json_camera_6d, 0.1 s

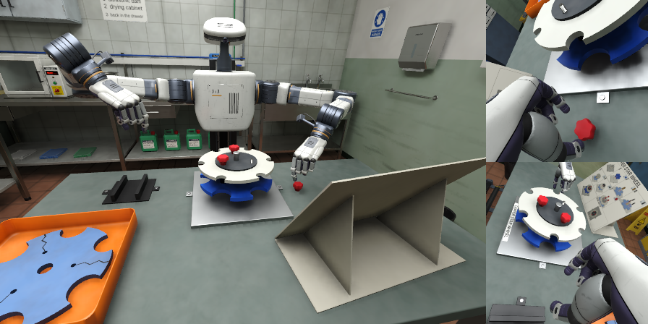R -319 -104 639, 1 81 58, 98 10 -15, 26, tips 15 19 124, 15 76 126, 6 43 74, -10 40 66, -22 39 60. L 201 44 762, -3 90 43, 74 -27 61, 27, tips 15 -18 124, 15 -76 126, 6 -43 74, -10 -40 66, -21 -39 59. Base. Camera 420, 3 -90 -44
{"right": {"position": [-0.319, -0.104, 0.639], "rotation": [0.180, -0.572, 0.800, 0.984, 0.099, -0.151], "gripper": 0.026, "thumb": [0.015, 0.019, 0.124], "index": [0.015, 0.076, 0.126], "middle": [0.006, 0.043, 0.074], "ring": [-0.010, 0.040, 0.066], "little": [-0.022, 0.039, 0.060]}, "left": {"position": [0.201, 0.044, 0.762], "rotation": [-0.669, -0.340, 0.662, 0.743, -0.271, 0.612], "gripper": 0.027, "thumb": [0.015, -0.018, 0.124], "index": [0.015, -0.076, 0.126], "middle": [0.006, -0.043, 0.074], "ring": [-0.010, -0.040, 0.066], "little": [-0.021, -0.039, 0.059]}, "base": [0.000, 0.000, 0.000]}

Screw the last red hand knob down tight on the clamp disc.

{"right": {"position": [-0.319, -0.104, 0.639], "rotation": [0.181, -0.572, 0.800, 0.984, 0.099, -0.151], "gripper": 0.026, "thumb": [0.015, 0.019, 0.125], "index": [0.015, 0.076, 0.126], "middle": [0.006, 0.043, 0.074], "ring": [-0.010, 0.040, 0.065], "little": [-0.021, 0.039, 0.059]}, "left": {"position": [0.200, 0.063, 0.773], "rotation": [-0.571, -0.371, 0.732, 0.820, -0.227, 0.525], "gripper": 0.026, "thumb": [0.016, -0.018, 0.124], "index": [0.015, -0.076, 0.126], "middle": [0.006, -0.044, 0.074], "ring": [-0.010, -0.041, 0.066], "little": [-0.021, -0.039, 0.059]}, "base": [0.000, 0.000, 0.000]}
